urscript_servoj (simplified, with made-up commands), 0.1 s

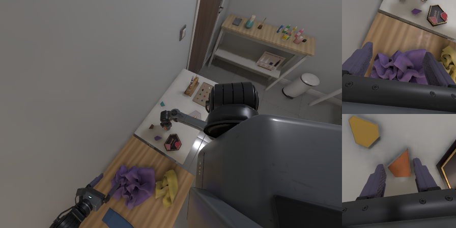R joints -20 2 22 91 -30 -71 -39, 268 -365 24, 0 0 -100, -75 66 0, 53. L joints 67 37 -92 83 -48 23 -145, 481 65 266, -15 -69 -71, -98 18 3, 94. Torso joints 630. Base. Camera 171 -60 961, 8 -41 -91, -98 -18 0
right: servoj([-0.3450, 0.0418, 0.3771, 1.5969, -0.5285, -1.2444, -0.6848])
right: rq_move(112)
left: servoj([1.1675, 0.6492, -1.6112, 1.4490, -0.8299, 0.3965, -2.5294])
left: rq_move(0)
set_torso([0.630])
set_base([0.000, 0.000, 0.0000])

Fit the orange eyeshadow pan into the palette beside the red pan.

right: servoj([-0.3440, 0.0491, 0.3677, 1.5826, -0.5189, -1.2316, -0.6848])
